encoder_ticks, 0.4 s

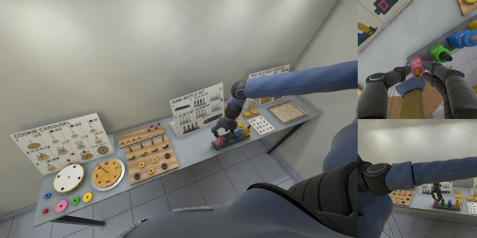R joints 91 67 -121 123 -64 -15 -99, 537 -412 120, -1 1 -100, -49 -87 0, 25, tips 0 -26 176, 15 20 177, -15 24 177. Torso joints 874. Base. Head -15 50. Camera 138 -21 885, 61 -16 -77, -26 -97 0
3086,2809,677,3442,1320,1881,926,25,0,-26,176,15,20,177,-15,24,177,874,0,0,2048,1879,2618

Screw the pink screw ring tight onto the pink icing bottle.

3069,2818,700,3442,1315,1877,1358,9,0,-13,172,15,11,174,-15,14,174,873,0,0,2048,1880,2618
